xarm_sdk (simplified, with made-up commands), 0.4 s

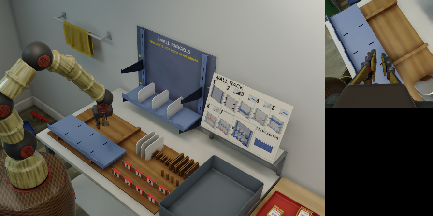R 425 259 174, -1 46 -89, 100 -6 -4, 14. Camera 93 -1260 1425, 33 73 -60, 91 -41 1
arm.set_servo_cartesian([425.1, 258.7, 174.1, -177.2, -27.0, 85.2])
arm.set_gripper_position(90)

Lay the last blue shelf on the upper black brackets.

arm.set_servo_cartesian([327.0, 280.7, 152.5, -177.8, -30.2, 103.2])
